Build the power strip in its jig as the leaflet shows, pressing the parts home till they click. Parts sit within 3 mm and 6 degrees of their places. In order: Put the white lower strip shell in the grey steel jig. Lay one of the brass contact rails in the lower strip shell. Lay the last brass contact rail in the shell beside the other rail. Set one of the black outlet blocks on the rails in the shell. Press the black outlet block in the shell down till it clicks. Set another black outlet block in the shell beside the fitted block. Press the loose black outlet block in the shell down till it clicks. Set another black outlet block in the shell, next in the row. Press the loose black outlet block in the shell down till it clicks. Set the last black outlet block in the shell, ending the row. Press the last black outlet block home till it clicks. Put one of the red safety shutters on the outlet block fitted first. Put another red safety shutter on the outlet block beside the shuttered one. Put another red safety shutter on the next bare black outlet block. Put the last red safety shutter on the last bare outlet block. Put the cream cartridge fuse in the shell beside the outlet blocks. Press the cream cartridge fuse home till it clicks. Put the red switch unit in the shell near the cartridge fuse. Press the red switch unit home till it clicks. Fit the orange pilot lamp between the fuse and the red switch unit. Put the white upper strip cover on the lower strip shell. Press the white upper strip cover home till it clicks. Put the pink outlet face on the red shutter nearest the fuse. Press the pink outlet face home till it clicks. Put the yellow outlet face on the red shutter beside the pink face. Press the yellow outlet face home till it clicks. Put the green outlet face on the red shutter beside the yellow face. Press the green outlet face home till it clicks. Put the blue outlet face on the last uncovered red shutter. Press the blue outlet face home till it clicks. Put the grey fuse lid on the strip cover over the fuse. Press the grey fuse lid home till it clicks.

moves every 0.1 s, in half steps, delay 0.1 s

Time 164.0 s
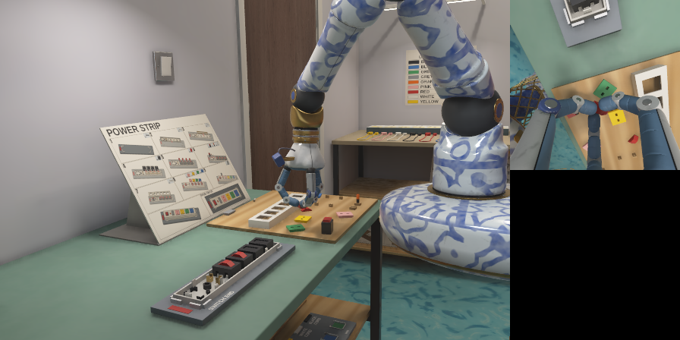C511 R524572497492600495469502595008t500494631i514507632m486506632e563458448

R439500408494440504500e507506482
R439500410494440504500e501506488
R439500410494440504500e495510488
R441500412494444504500e491516487
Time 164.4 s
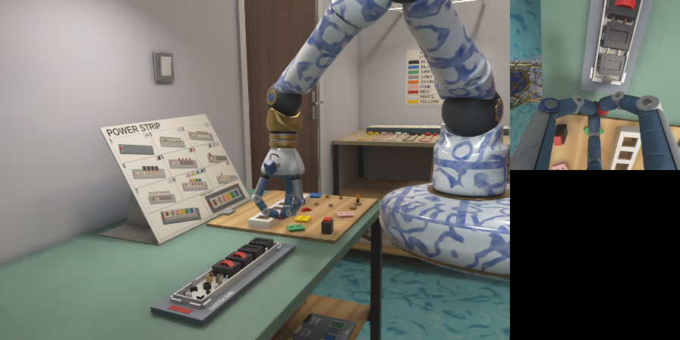C511 R511572477494599489431504572008t500494631i514507632m486506632e564460443

R449502423494460504500e489520487
R456506435496474502500
R467512452
R476516466
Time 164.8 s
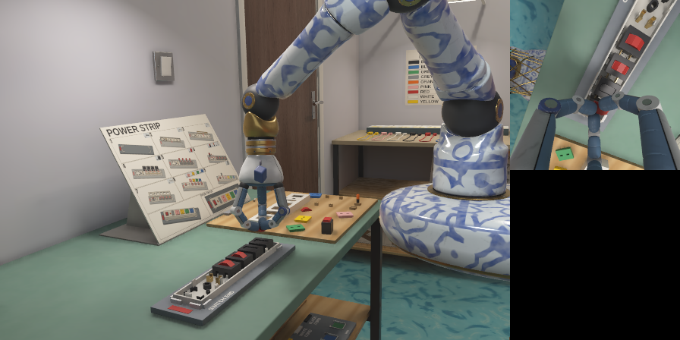C511 R501573461497599485414505551008t500494631i514507632m486506632e562464440

R487518481498500502500
R493518492
R498512498
R500504502
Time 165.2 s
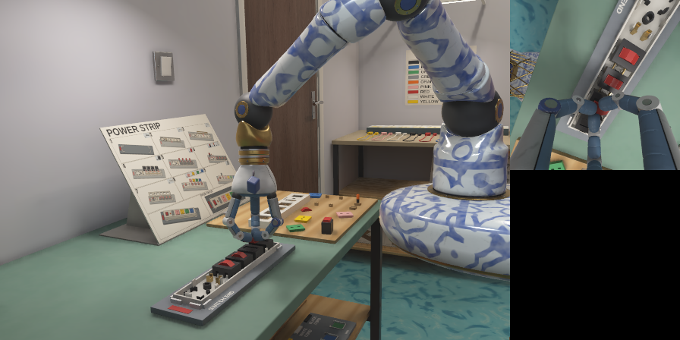C511 R498577457496599485414505550008t500494631i514507632m486506632e560468438

hold
R500500500
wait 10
R500502502500498500500
R500506502500496500500
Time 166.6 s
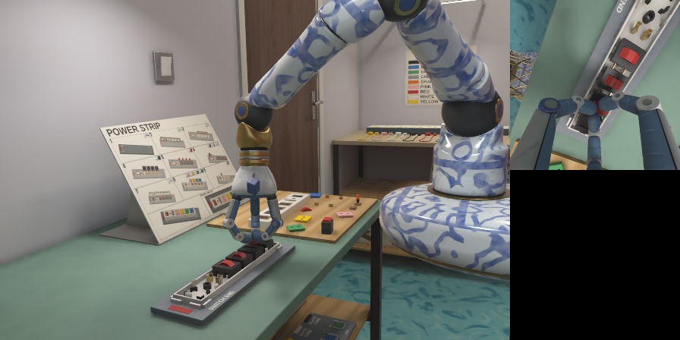C511 R498577457496599484414505551008t500494631i514507632m486506632e560468438

R500508500
R500508500
R500508500
R500506502
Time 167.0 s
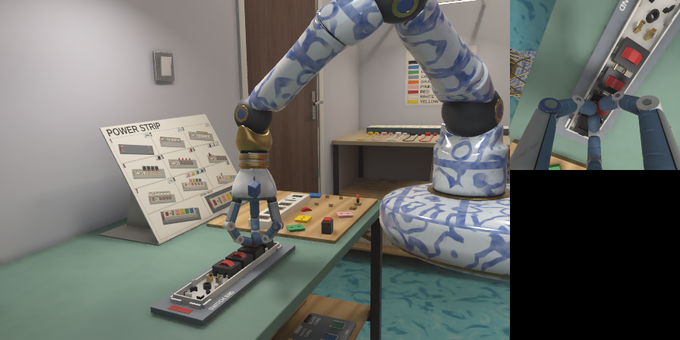C511 R498579457497599484413505549008t500494631i514507632m486506632e559469439

R500504504
R500502506
hold
R500502500
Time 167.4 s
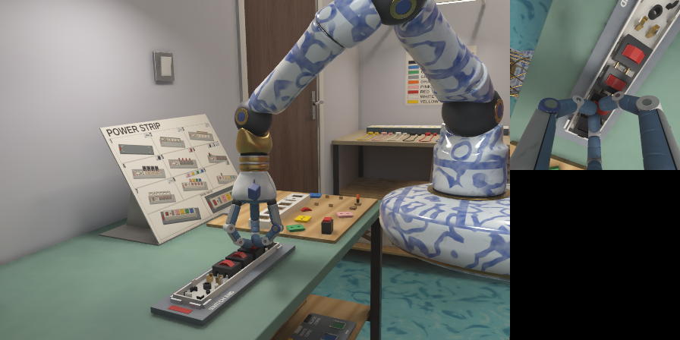C511 R498580458496599484413505549008t500494631i514507632m486506632e558469439

R500502500
hold
hold
hold
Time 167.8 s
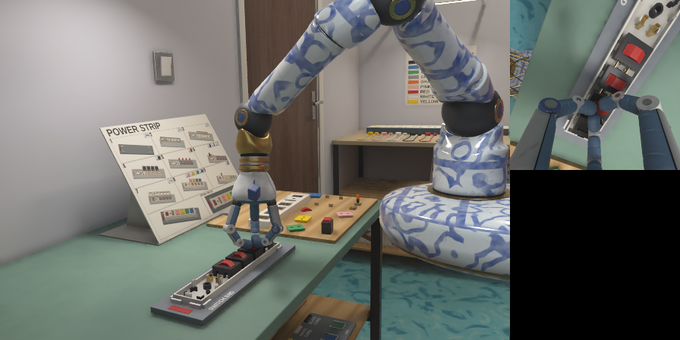C511 R498580458496599484413505549008t500494631i514506632m486506632e558469439

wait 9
Rt500498500i497500498m503500498
Rt500493501i499501500m501501500
Rt500489501i502503500m498503500
Rt500490502m497503501
Rt500494501i503502501m497503501
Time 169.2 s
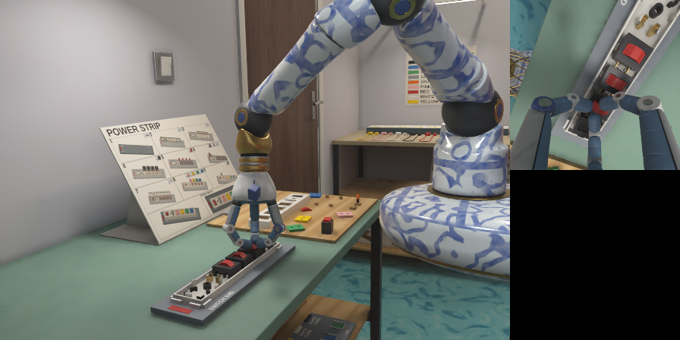C511 R498580458496599484413505549016t500485632i515508632m486508632e558469439

hold
Rt500499500
hold
R500494500504500498500
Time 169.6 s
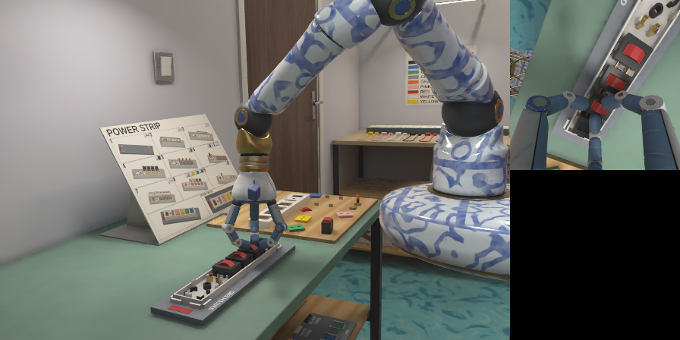C511 R498580458496599484413505549022t500481633i517509633m484509632e558469439

R500486500508500498500
R500476498512500497500
R500470498516500497500
R500470498518500497500e522508467
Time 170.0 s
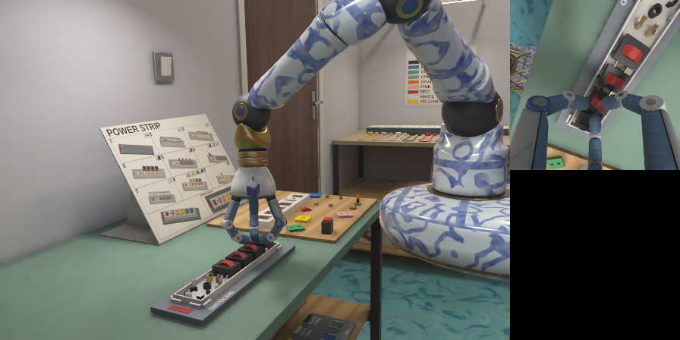C511 R498577458498600491413503549022t500481633i517509633m483510633e560469437

R500476498514500497500
R498484498510500497500
hold
R500498500
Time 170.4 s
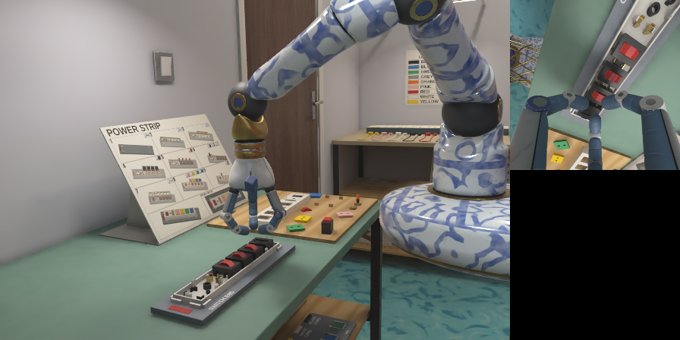C511 R498572458500600500413500549022t500481633i517509633m483510633e564470432

hold
hold
R505498510t500494500i505503500m495502500
R513494525t500488500i509506500m490505500
R527492550500494500500t500487501i511507501m489506501
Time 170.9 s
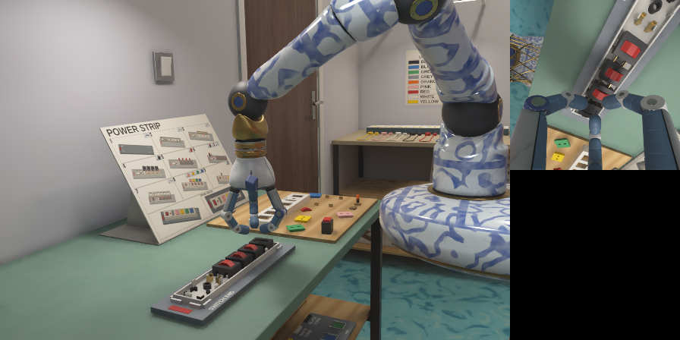C511 R499572459500600500413500549028t500478633i519511633m481511633e564470432

R539494577500486500500
R548498595500478500500e497466544
R552500601500472500500e495468550
R552500601500468500500e492468558
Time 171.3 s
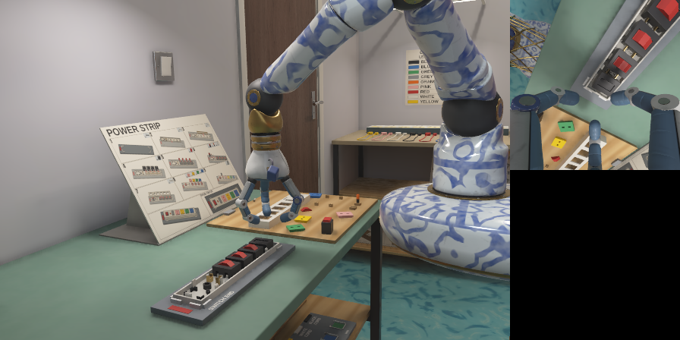C511 R507571476500600500408500538049t500467634i528516634m472516634e564463439

R552500601500468498500e490470562
R552500603500468498500e490474564
R552500601500468500500e490478566
R554500603502468500500
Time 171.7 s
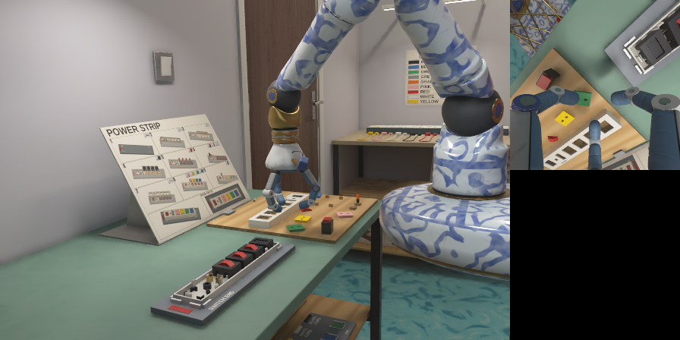C511 R518571498500600499401500516050t500467634i529517634m472516634e562457452

R552500603502468498500
R552502601502468498500
R552502601500468500500e492494572
R550504597500470500500
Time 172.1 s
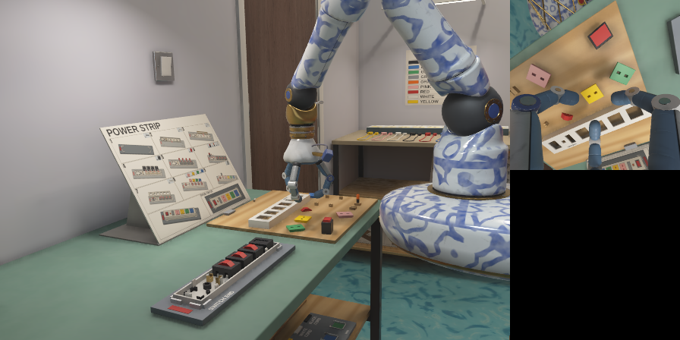C511 R529572519500600500400500492050t500467634i529517634m472516634e561453468

R546508593502474498500
R537518576502482498500
R529528554500490500500
R516530531
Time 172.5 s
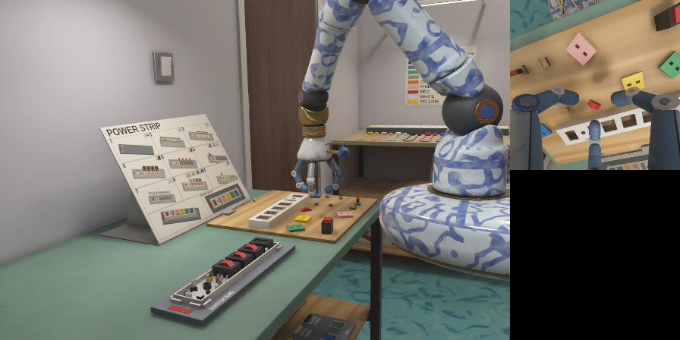C511 R538575537500600499403500475050t500467634i529517634m472516634e559454483

R509530515
R502522504502500500500e484514503
Re490508497
hold
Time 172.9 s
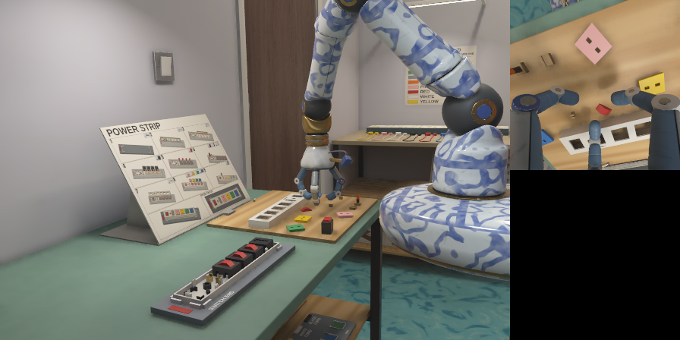C511 R540580540500600500403500474050t500467634i529517634m472516634e555457488

hold
R502500500
R504506502
R506514504500502500500
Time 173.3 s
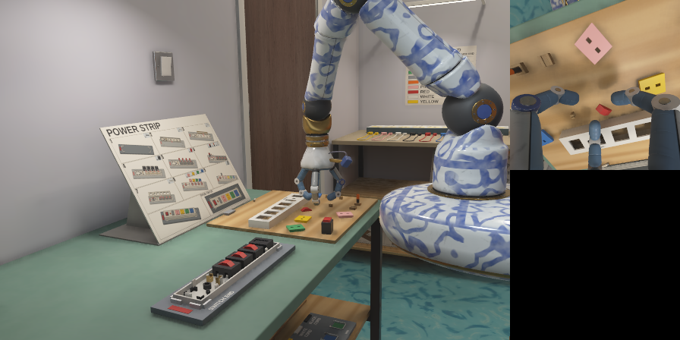C511 R540580540500600500403500475050t500467634i529517634m472516634e555457488

R504520504
R504522504
R502518504
R500514500
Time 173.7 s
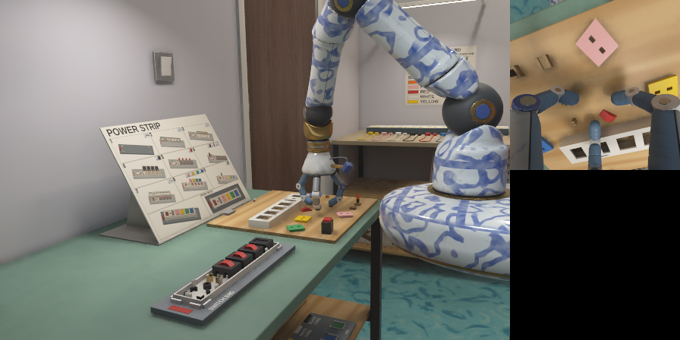C511 R541585541500600500403500476050t500467634i529517634m472516634e553459491

R494508502
R488502507
R483500509
R481500509
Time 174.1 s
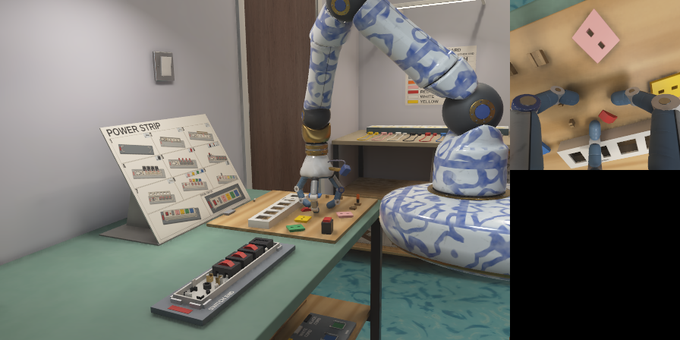C511 R539586542500600500403500475050t500467634i529517634m472516634e552460492

R483500509
R484500507t500503499i498498499m502499499
R488500503t500509499i493496499m507496499
R492500500t500512499i490494499m510495499
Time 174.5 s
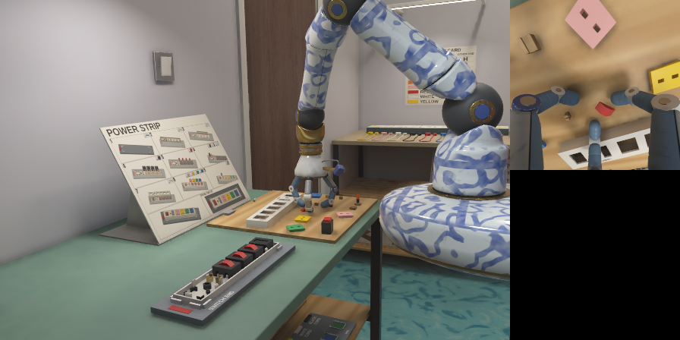C511 R536586544500600500403500476047t500469633i528516634m473515633e550462492

R494500498i495497499m505498499
R494500496i495497500m505498500
R494500498t500501499i498499499m502499499
R496500498t500501499i497498498m503498498
